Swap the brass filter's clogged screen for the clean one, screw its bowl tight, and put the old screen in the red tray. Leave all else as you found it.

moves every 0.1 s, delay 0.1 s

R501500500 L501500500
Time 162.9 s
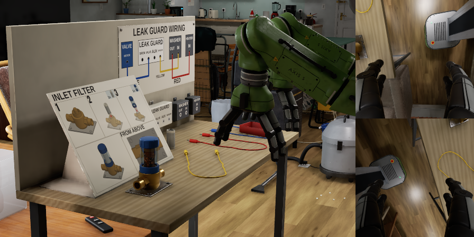C512 R565579625489599495433496574126t518426647i518574647m482574647r482426647e642547617 L541579559498599513581509443126t518574647i518426647m482426647r482574647e608549525

B505498497
B515493489
R499500501 B526488482
B528487481
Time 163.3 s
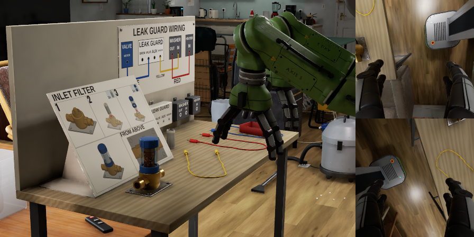C512 R564579628488599496434495575126t518426647i518574647m482574647r482426647e641547619 L540579563498599514580510441126t518574647i518426647m482426647r482574647e606549527

B520491487
hold
hold
hold
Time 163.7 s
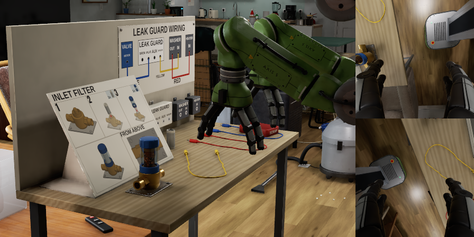C512 R559581640489599494436498577126t518426647i518574647m482574647r482426647e637547626 L532580575499599512578508438126t518574647i518426647m482426647r482574647e598549536

hold
hold
hold
hold
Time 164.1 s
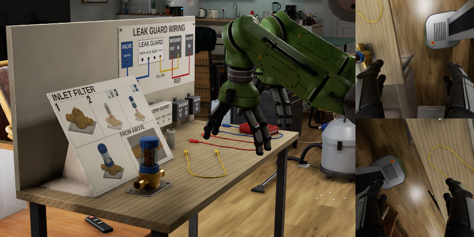C512 R561579636488599496436496577126t518426647i518574647m482574647r482426647e637547626 L535579571498599513578510439126t518574647i518426647m482426647r482574647e599549535

hold
hold
hold
R501497499501494501500t500503500i500497500m500498500r500502500 L500499499500505501500t500497500i500503500m500503500r500497500
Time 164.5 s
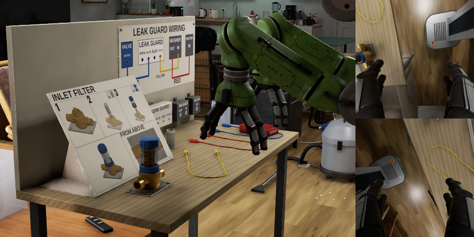C512 R560580638488599495436496577126t518426647i518574647m482574647r482426647e637547626 L534580573499599513578509439126t518574647i518426647m482426647r482574647e599549536

R496496502502487502500t500508500i500492500m500492500r500508500e495502501 L496499503500512502500t500492500i500509500m500509500r500491500
R492493506505476503500t500512500i500489500m500488500r500512500e492504502 L491499507499522503500t500488500i500512500m500512500r500488500
R489491509507466504500t500510500i500489500m500489500r500511500e489503502 L487499510498531503500t500490500i500511500m500511500r500489500
R486490510509456505500t500507500i500489500m500490500r500511500e490499502 L484498512498540504500t500492500i500511500m500511500r500489500e481497509
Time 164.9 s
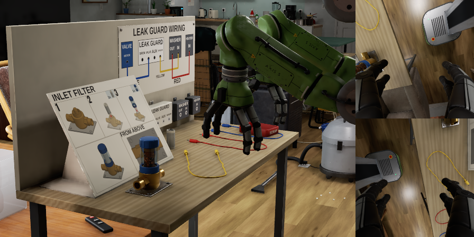C512 R558577639486599497419490558110t518437647i518563647m482563647r482437647e635548626 L532579574499599512562511422110t518563647i518437647m482437647r482563647e597548536

R485492511511450505500t500505500i500489500m500489500r500511500e490498502 L483498513499545505500t500494500i500511500m500511500r500489500e478502510
R484494511513447505500t500505500i500489500m500489500r500511500e490501502 L482498513499547506500t500495500i500511500m500511500r500489500e479500510
R485496510514447504500t500506500i500489500m500489500r500511500e491502502 L482496513499548506500t500494500i500511500m500511500r500489500e479496510
R485498510515447504500t500507500i500489500m500489500r500511500e491503502 L482497513499548505500t500493500i500511500m500511500r500489500e479496511
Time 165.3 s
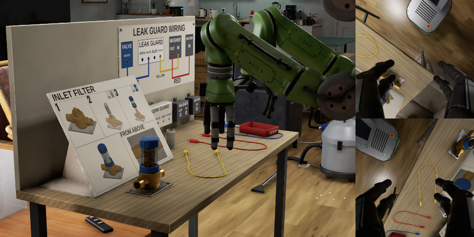C512 R551574644480598501403481488089t518444647i518550647m482550647r482450647e631548628 L524579580500599510502510401089t518555647i518450647m482450647r482550647e588547540

R484499511515447503500t500508500i500489500m500489500r500511500e492502502 L482497514499548505500t500492500i500511500m500511500r500489500e479497512
R484500512516448502500t500509500i500489500m500489500r500511500 L482496514499549505500t500491500i500511500m500511500r500489500e478497512
R485500511517448502500t500509500i500495500m500495500r500505500e493502502 L482495513498549505500t500491500i500505500m500505500r500495500e480495512
R485499511518448502500t500509500i500496500m500495500r500504500e493505502 L482494513498548505500t500491500i500504500m500504500r500496500e480493512
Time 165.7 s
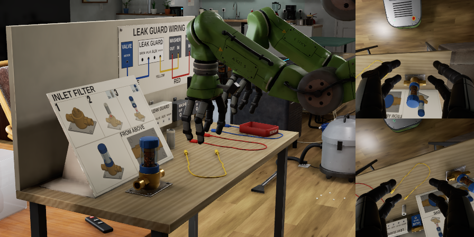C512 R544574649475597505440489421066t518455647i518537647m482537647r482463647e627548628 L516577586500600509436507423065t518545647i518463647m482463647r482537647e579545545

R485499511519448501500t500509500e496505501 L482492513499548504500t500495500e480491512
R485499511520449500500t500503499i500491498m500492498r500509498e493502502 L482492513499548504500t500493498i500514497m500514497r500486497e480492512
R485499510521449500500t500514497i500477494m500477494r500523494e496503501 L482494513499549504500t500498500i500501500m500501500r500499500e481491512
R485500511521450499500t500503500i500498500m500498500r500502500 L482496513499549503500t500494499i500506499m500506499r500494499
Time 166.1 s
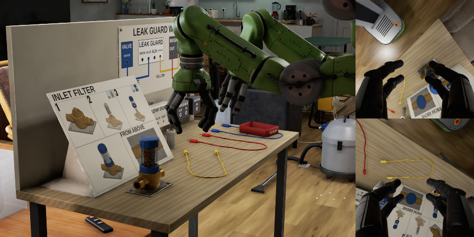C512 R537574654469594510510514402050t518464646i518530646m482530646r482470646e624549629 L508575592500600506402501482048t518535646i518471646m482471646r482529646e571541551

R485499511522450498500t500500501i500508502m500508502r500492502 L482497514499548503500t500499501i500494501m500494501r500506501e480494512
R485500510523450497500 L483498514499548503500
R485499511524450497500t500498500 L482499513499548503500
R485499511525451497500 L482498513500548503500i500498500m500498500r500502500
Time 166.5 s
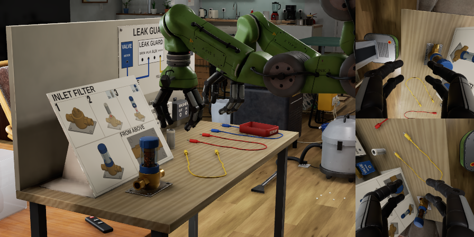C512 R530574658463592515572538442049t518467647i518532647m482533647r482468647e622549630 L500574598501600503414499551051t518534647i518467647m482467647r482533647e563537556

R485500511525452497500 L483499513500549502500
R485499510526452496500 L483499513499549502500
R485499511527452495500 L482499513499548502500
R485499511528453494500 L482499513500548502500
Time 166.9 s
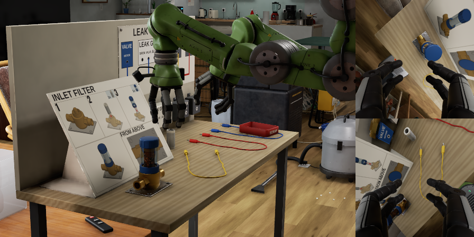C512 R523574663457588520590540517051t518466646i518533647m482534647r482467647e620547631 L492574603501600501467499594052t518534647i518466647m482466647r482534647e556531561

R485500511528454494500 L482499513500548501500
R487499509526459494500 L484499512500544501500
R489500508523465495500 L486499510500537501500e487494510
R492499506517475496500 L491500507500527501500e491499507
